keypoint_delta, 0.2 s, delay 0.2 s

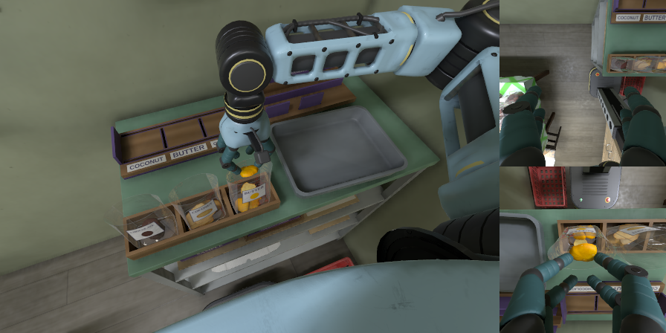R -9 393 270, 0 100 0, -94 0 -35, 28, tips 18 -21 131, 19 23 132, -19 14 130, -19 -16 130. L -394 196 81, 0 100 0, 94 0 34, 112, tips 19 66 131, 19 -66 131, -19 -66 131, -19 66 131. Base. Head -20 57. Camera 1416, 0 84 54, 100 0 0

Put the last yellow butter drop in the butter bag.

R502500500486501494514501505t500504499i500494499m500501500r500500500 L500500500500500500500500500
